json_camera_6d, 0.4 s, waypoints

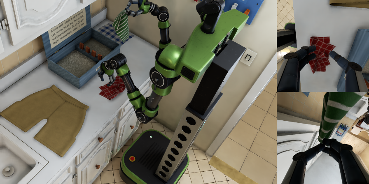R -65 -477 1684, -85 29 -43, 34 94 -2, 0, tips 0 -3 141, 12 7 146, -12 2 143. L -205 -68 1851, -14 64 76, -83 -49 26, 35, tips 0 26 146, 12 -26 147, -12 -26 147. Base. Camera 1539, 15 -62 -77
{"right": {"position": [-0.065, -0.477, 1.684], "rotation": [-0.404, 0.161, 0.900, 0.335, 0.942, -0.018], "gripper": 0.000, "thumb": [0.000, -0.003, 0.141], "index": [0.012, 0.007, 0.146], "middle": [-0.012, 0.002, 0.143]}, "left": {"position": [-0.205, -0.068, 1.851], "rotation": [-0.534, 0.598, -0.598, -0.834, -0.488, 0.257], "gripper": 0.035, "thumb": [0.000, 0.026, 0.146], "index": [0.012, -0.026, 0.147], "middle": [-0.012, -0.026, 0.147]}, "base": [0.000, 0.000, 0.000]}

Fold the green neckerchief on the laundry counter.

{"right": {"position": [-0.032, -0.489, 1.640], "rotation": [-0.606, 0.301, 0.737, 0.373, 0.925, -0.071], "gripper": 0.000, "thumb": [0.000, 0.009, 0.135], "index": [0.012, -0.006, 0.140], "middle": [-0.012, -0.005, 0.139]}, "left": {"position": [-0.205, -0.068, 1.851], "rotation": [-0.534, 0.598, -0.598, -0.834, -0.488, 0.257], "gripper": 0.035, "thumb": [0.000, 0.026, 0.146], "index": [0.012, -0.026, 0.147], "middle": [-0.012, -0.025, 0.147]}, "base": [0.000, 0.000, 0.000]}
